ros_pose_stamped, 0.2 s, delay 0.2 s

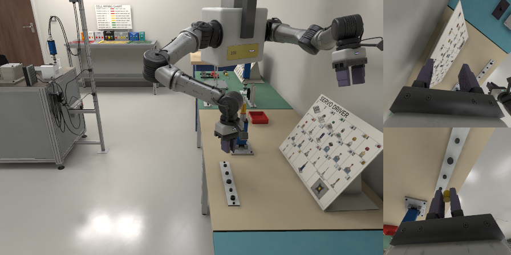R 503 -400 132, 1 0 -100, -1 -100 0, 15. L 713 -76 388, 36 -3 -93, -13 -99 -1, 55. Base. Camera 1200 -979 633, -78 47 -42, 51 86 0
right_pose: {position: {x: 0.5025, y: -0.4000, z: 0.1318}, orientation: {x: 1.000, y: -0.004, z: 0.004, w: 0.002}}
right_gripper: {position: 0.0150}
left_pose: {position: {x: 0.7125, y: -0.0756, z: 0.3881}, orientation: {x: 0.981, y: -0.067, z: 0.182, w: 0.005}}
left_gripper: {position: 0.0550}
base: {forward: 0.0000, left: 0.0000, turn_left: 0.000}

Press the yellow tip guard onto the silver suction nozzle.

right_pose: {position: {x: 0.4494, y: -0.3309, z: 0.1913}, orientation: {x: 1.000, y: -0.004, z: 0.000, w: 0.000}}
right_gripper: {position: 0.0000}
left_pose: {position: {x: 0.7127, y: -0.0753, z: 0.3879}, orientation: {x: 0.981, y: -0.067, z: 0.182, w: 0.004}}
base: {forward: 0.0001, left: -0.0001, turn_left: 0.000}
